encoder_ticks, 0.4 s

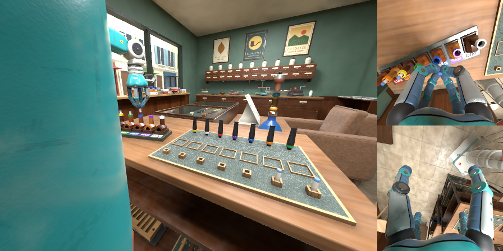R joints 89 83 -52 121 118 -105 -26, 341 -299 1128, 0 1 -100, 0 100 1, 126, tips 0 -73 123, 72 0 123, 0 72 123, -72 0 123. L joints 77 128 -94 98 -69 76 -41, 235 668 993, 1 -1 -100, 91 -41 1, 4, tips 0 9 123, 9 0 123, 0 -9 124, -9 0 124. Torso joints 426. Base. Head 58 16. Camera 125 80 1065, 50 82 -28, 85 -53 0
3058,2994,1460,3428,3393,852,1754,126,0,-73,123,72,0,123,0,72,123,-72,0,123,2926,3499,982,3168,1258,2913,1578,4,0,9,123,9,0,123,0,-9,124,-9,0,124,426,0,0,2048,2711,2235

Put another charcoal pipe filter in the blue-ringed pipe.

3058,2993,1460,3427,3393,851,1754,126,0,-73,123,72,0,123,0,72,123,-72,0,123,2920,3495,975,3148,1262,2908,1559,0,0,4,121,2,1,119,0,-1,120,-1,1,120,426,0,0,2048,2711,2236
